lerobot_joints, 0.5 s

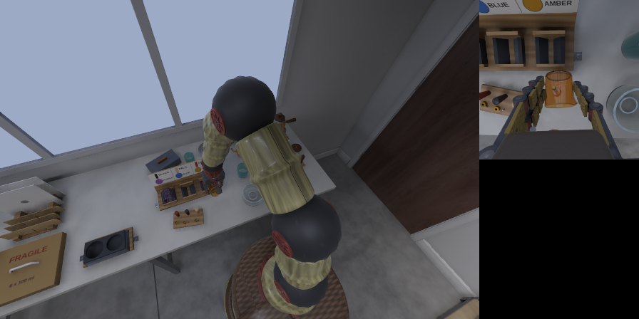R joints -10 16 30 112 0 12 11, 523 89 952, 17 3 -98, -1 -100 -3, 54. Torso joints 324. Base. Camera 45 163 1807, 55 -25 -80, -41 -91 0
{"j1.pos": -10.1, "j2.pos": 16.4, "j3.pos": 29.9, "j4.pos": 111.6, "j5.pos": 0.0, "j6.pos": 11.7, "j7.pos": 11.0, "grip.pos": 41, "t1.pos": 324.2, "forward.pos": 0.0, "left.pos": 0.0, "turn_left.pos": 0.0}

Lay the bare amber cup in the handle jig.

{"j1.pos": -11.5, "j2.pos": 14.4, "j3.pos": 37.8, "j4.pos": 114.5, "j5.pos": 4.0, "j6.pos": -18.6, "j7.pos": 12.6, "grip.pos": 37, "t1.pos": 324.2, "forward.pos": 0.0, "left.pos": 0.0, "turn_left.pos": 0.0}
